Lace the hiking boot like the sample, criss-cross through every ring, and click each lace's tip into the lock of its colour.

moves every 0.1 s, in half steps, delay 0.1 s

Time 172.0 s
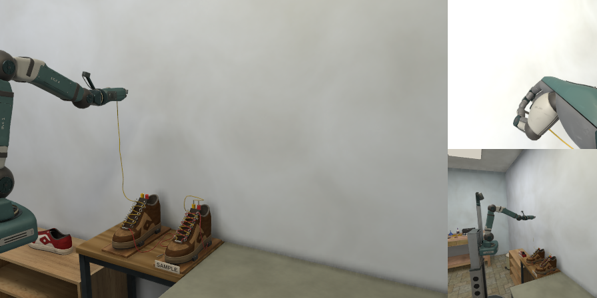C515 R390572720480508598598505520000t518538607i519551608m507545564e336533588

R520638539488500497500
R515638528481498493500
R511640519475496487500
R507640515471494485500
R503640512468492484500
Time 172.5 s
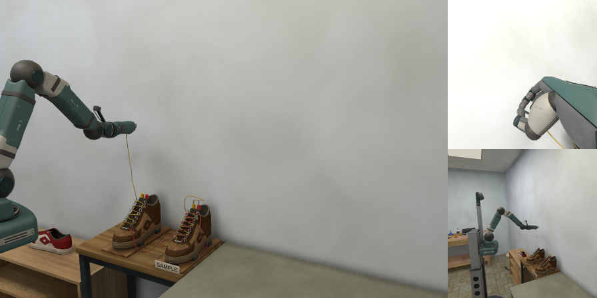C515 R394610729479525595598502521000t518538607i519551608m507545564e347542610

R503642512465490481500
R499638512461486476500
R493632508456480471500
R483620506449474466500
R477608504449466464500
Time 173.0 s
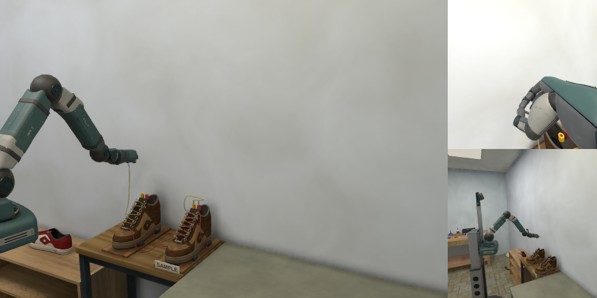C515 R393649731478561576593490535000t518538607i519551608m507545564e354554626

R476602504448462462500
R476600504449458464500
R475602503450456468500
R471602498453454469500
R465604485459454472500
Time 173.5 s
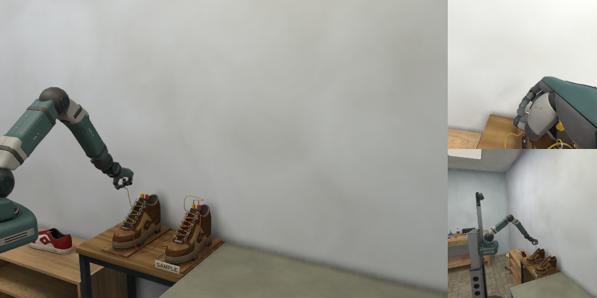C515 R387679730484594530568488572000t518538607i519551608m507545564e356566637

R460604470468458477500
R457598454479468483500
R455590444487478491500
R452584438492482493500
R454580437494484492500
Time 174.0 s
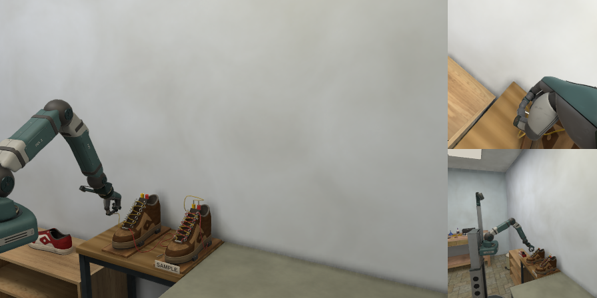C515 R376706718495600505541498591000t518538607i519551608m507545564e355578645

R458578442493484494500
R465574452493486494500
R479558472
R491540489
R497520499
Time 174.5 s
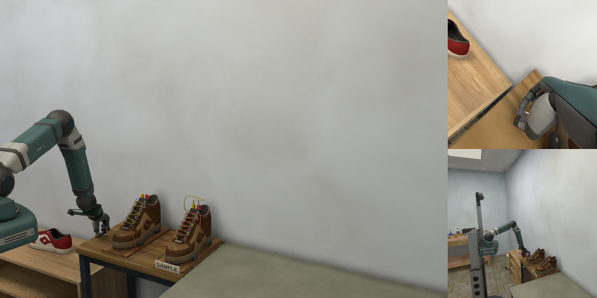C515 R368724706500600500530500595000t518538607i519551608m507545564e354588650

R500506500500500500500
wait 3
R500500500
Rt500502499i500498499
Rt500499500i500499500
Rt500498500i500502500
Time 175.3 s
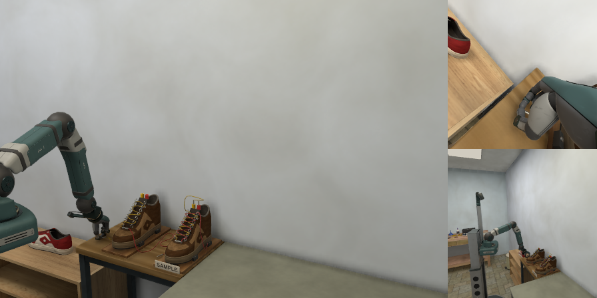C515 R368726706500600500530500595000t518538607i519551608m507545564e354590651

Rt500496500i499505500
Rt500493500i499510500m500500502
Rt500496500i499508500m500499505
Rt500499500m500500505
Ri500501500m500500506
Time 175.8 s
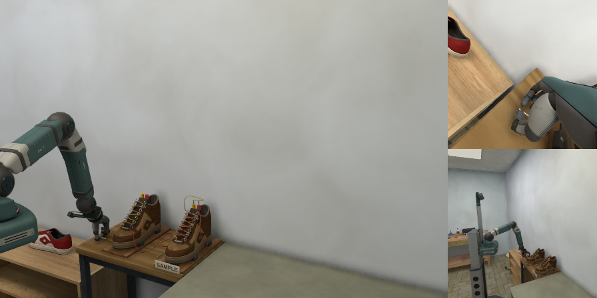C515 R368726706500600500530500595005t518532607i518560608m507544567e354590651

Rm500500505
Rm500500502
Rm500500502
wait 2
R504446494t499493500i499507500m500500501
R512394483500504500500
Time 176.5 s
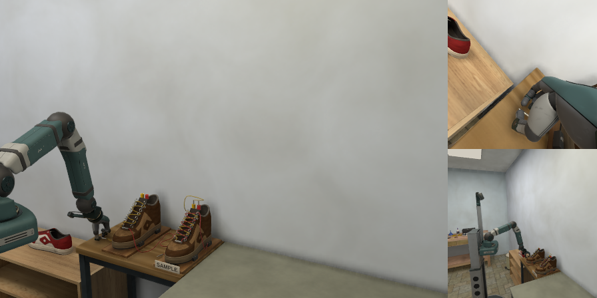C515 R368726706500600500530500595004t518533607i518561608m507544573e354590651

R529382458500510500500
R546398437498514501500
R559410427498518501500t500499500
R568420423498520501500
R587446426498524501500
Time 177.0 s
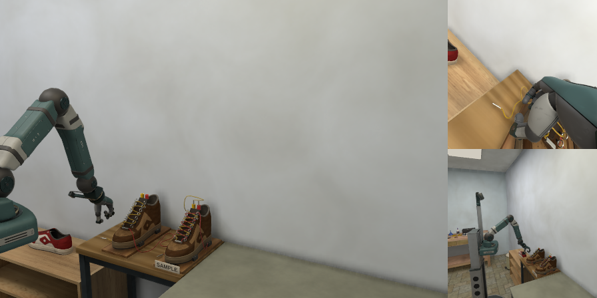C515 R377699694500600500539500592014t517526607i517568608m507544574e356565636

R607474430497528499500
R618494436499526498500
R620506439497520493500
R614522451493500479500
R606538463489478466500
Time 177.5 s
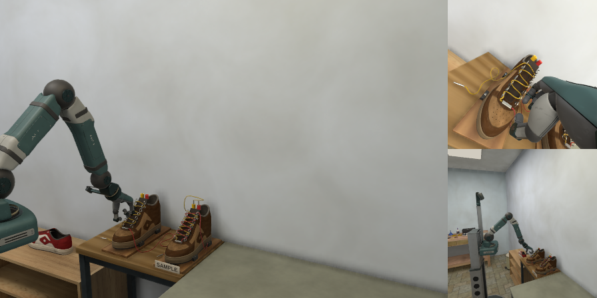C515 R403692677501600499558500581015t517526606i517568608m507544574e367559623

R598550474485464456500
R590556477480460452500
R584560477478460451500
R577560481478464455500
R553562487483474468500
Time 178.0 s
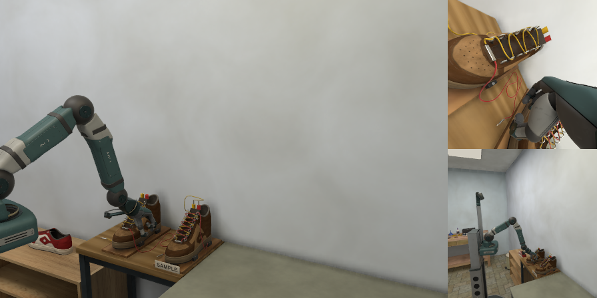C515 R429704670540591491531496595015t517526606i517568608m507544574e381573625

R530562493491486480500
R514558496
R503550497
R499530498500500500500
hold
